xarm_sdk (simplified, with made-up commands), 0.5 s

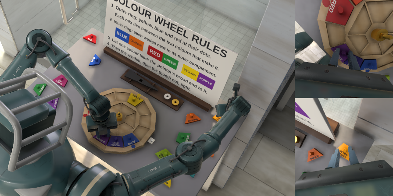R 687 -363 53, 33 27 -90, 64 -77 1, 27. L 326 -16 37, 0 0 -100, 70 -72 0, 27. Base. Camera -205 -528 1401, 47 29 -83, 56 -83 4
right.set_servo_cartesian([687.4, -363.1, 53.2, 179.6, -25.5, 40.0])
right.set_gripper_position(206)
left.set_servo_cartesian([326.4, -16.4, 37.1, 180.0, 0.1, 44.4])
left.set_gripper_position(206)
base.move(0.0, 0.0, 0.0)

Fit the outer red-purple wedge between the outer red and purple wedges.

right.set_servo_cartesian([687.4, -363.1, 53.1, 179.7, -25.5, 40.0])
left.set_servo_cartesian([339.1, 17.3, 62.6, 180.0, 0.1, 43.6])
base.move(-0.2, -0.1, 0.0)
